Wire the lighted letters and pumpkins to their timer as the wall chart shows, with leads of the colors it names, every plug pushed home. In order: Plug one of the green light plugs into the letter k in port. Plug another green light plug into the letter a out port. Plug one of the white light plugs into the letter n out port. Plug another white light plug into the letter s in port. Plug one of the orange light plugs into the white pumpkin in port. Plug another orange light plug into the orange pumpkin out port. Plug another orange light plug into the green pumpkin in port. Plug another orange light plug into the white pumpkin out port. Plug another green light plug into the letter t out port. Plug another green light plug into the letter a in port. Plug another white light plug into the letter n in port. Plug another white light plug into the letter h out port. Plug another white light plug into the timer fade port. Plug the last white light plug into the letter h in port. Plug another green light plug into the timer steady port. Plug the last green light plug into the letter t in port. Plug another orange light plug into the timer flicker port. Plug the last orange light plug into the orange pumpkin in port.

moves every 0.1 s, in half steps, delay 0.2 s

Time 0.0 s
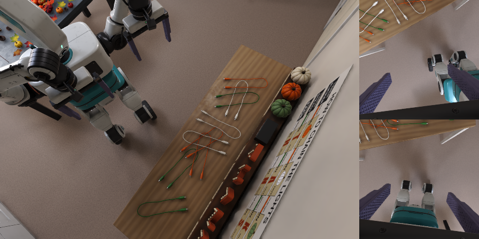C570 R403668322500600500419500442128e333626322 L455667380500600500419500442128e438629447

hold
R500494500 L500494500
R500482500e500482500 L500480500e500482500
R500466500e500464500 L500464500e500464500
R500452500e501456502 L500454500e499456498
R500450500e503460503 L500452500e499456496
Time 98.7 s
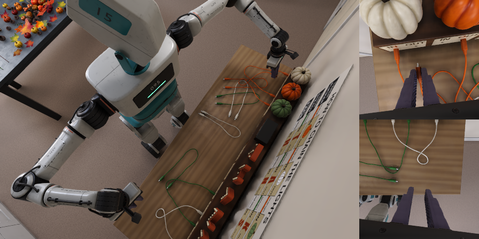C570 R433724239505600496431500427026e356670252 L606770404521597486443500418012e537679458

hold
hold
L514502491
L528504482
L530504477
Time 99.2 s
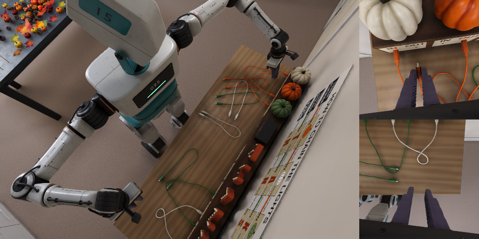C570 R433724239505600496431500427026e356670252 L606770404521597486443500418012e537679458

Re499500498 L530502477e523498469
L527500480
L521502487
L514498491
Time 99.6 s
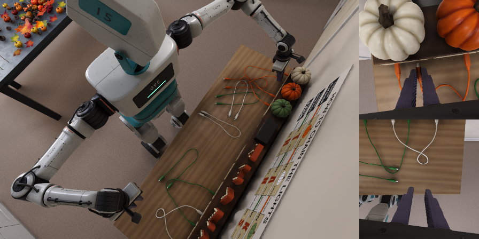C570 R433724239505600496431500427026e356670252 L613771399521597486443500418012e543677450

hold
hold
L518494490500500500500
L525492485501500502500
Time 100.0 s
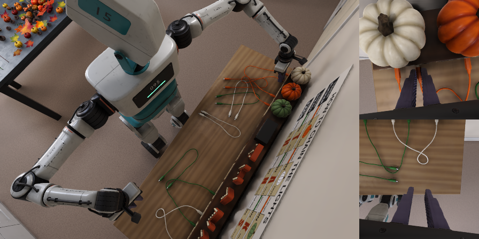C570 R432724239505600496431500427026e356670252 L614771398520597486443500418012e544677448

L525492485499500496500
L523494486494500489500
L518496490492500488500
L518498490491500486500
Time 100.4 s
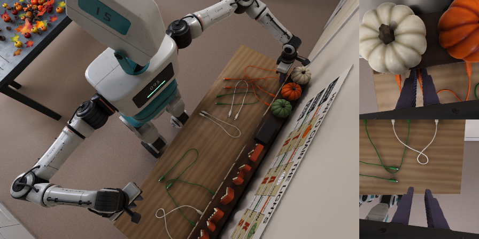C570 R432724239505600496431500427026e356670252 L615771397518598487443500418012e546676445

L518498490493500485500
L516498490494500487500
L508498497497500497500
L499498503501500504500
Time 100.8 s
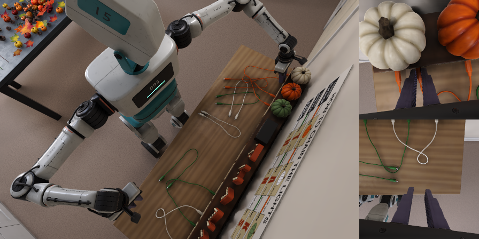C570 R432723239505600496431500427026e356670252 L615772397523596484443500418012e544677449

L497498503503500503500
L496498501503498501500
hold
R500500500 L497498503
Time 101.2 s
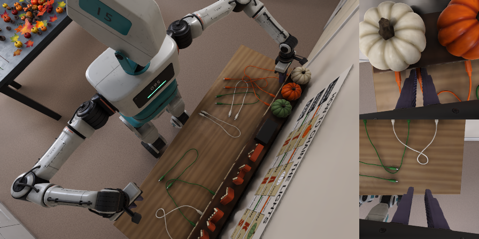C570 R433724239505600496431500427026e356670252 L615772397522596485443500418012e544677448

L495498504501500502514
L497498503
hold
L497498503500500500500
hold
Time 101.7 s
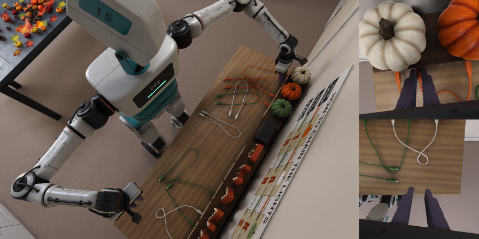C570 R433724239505600496431500427026e356670252 L615771397521597485443500418012e545677448

hold
hold
hold
R502508506499508498500 L495482504
R506518511497520499500 L487462504
